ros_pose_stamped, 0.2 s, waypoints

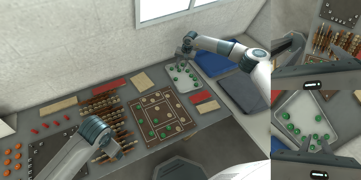R 770 -286 52, -1 0 -100, 76 65 0, 42. L 405 360 217, 0 0 -100, 90 43 0, 128. Base. Camera 245 292 880, 50 -19 -85, -41 -91 -3
right_pose: {position: {x: 0.7696, y: -0.2861, z: 0.0521}, orientation: {x: -0.420, y: -0.908, z: 0.000, w: 0.005}}
right_gripper: {position: 0.0425}
left_pose: {position: {x: 0.4048, y: 0.3605, z: 0.2175}, orientation: {x: 0.535, y: 0.845, z: 0.000, w: 0.000}}
left_gripper: {position: 0.1280}
base: {forward: 0.0000, left: 0.0000, turn_left: 0.000}

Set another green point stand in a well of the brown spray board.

right_pose: {position: {x: 0.7743, y: -0.2904, z: 0.0421}, orientation: {x: -0.420, y: -0.907, z: 0.005, w: 0.000}}
left_pose: {position: {x: 0.4047, y: 0.3603, z: 0.2176}, orientation: {x: 0.535, y: 0.845, z: 0.000, w: 0.001}}
base: {forward: 0.0001, left: -0.0005, turn_left: 0.000}
